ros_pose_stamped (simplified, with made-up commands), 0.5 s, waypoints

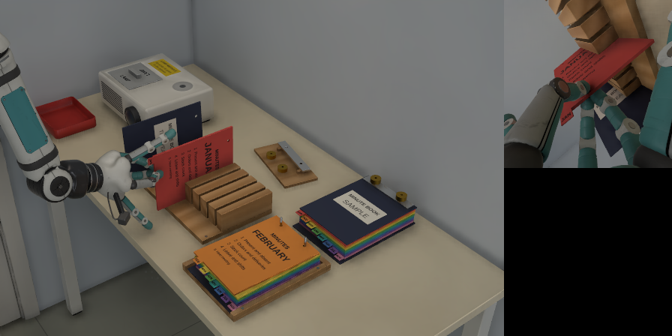R 624 -320 867, 94 0 -34, 0 100 0, 2, tips 0 -10 146, 112 -36 130, 6 7 147, -6 6 149, -108 -35 134. Base. Camera -52 -1415 1756, 54 62 -57, 76 -65 1
pose: {position: {x: 0.6244, y: -0.3202, z: 0.8671}, orientation: {x: 0.000, y: 0.817, z: 0.000, w: 0.576}}
gripper: {position: 0.0023}
thumb: {thumb_x: 0.0000, thumb_y: -0.0097, thumb_z: 0.1464}
index: {index_x: 0.1118, index_y: -0.0364, index_z: 0.1299}
middle: {middle_x: 0.0064, middle_y: 0.0069, middle_z: 0.1473}
ring: {ring_x: -0.0056, ring_y: 0.0062, ring_z: 0.1491}
little: {little_x: -0.1078, little_y: -0.0351, little_z: 0.1337}
base: {forward: 0.0000, left: 0.0000, turn_left: 0.000}

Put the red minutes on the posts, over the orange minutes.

pose: {position: {x: 0.6033, y: -0.3188, z: 0.8995}, orientation: {x: 0.000, y: 0.821, z: -0.002, w: 0.572}}
gripper: {position: 0.0194}
thumb: {thumb_x: 0.0000, thumb_y: 0.0173, thumb_z: 0.1249}
index: {index_x: 0.1002, index_y: -0.0325, index_z: 0.1391}
middle: {middle_x: -0.0101, middle_y: -0.0145, middle_z: 0.1269}
ring: {ring_x: 0.0103, ring_y: -0.0145, ring_z: 0.1273}
little: {little_x: -0.0987, little_y: -0.0319, little_z: 0.1402}
base: {forward: 0.0002, left: 0.0000, turn_left: 0.000}
